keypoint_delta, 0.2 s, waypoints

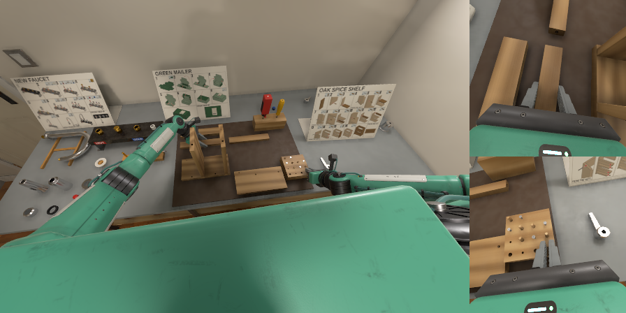R 366 693 347, -9 74 66, 99 1 13, 6. L -176 737 551, 56 82 7, 13 0 -99, 39. Base. Head -9 58. Camera 762, 0 85 53, 100 0 0

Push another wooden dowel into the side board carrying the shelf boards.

R500496500505501501494500500 L501492500498500509501501489 B500500500
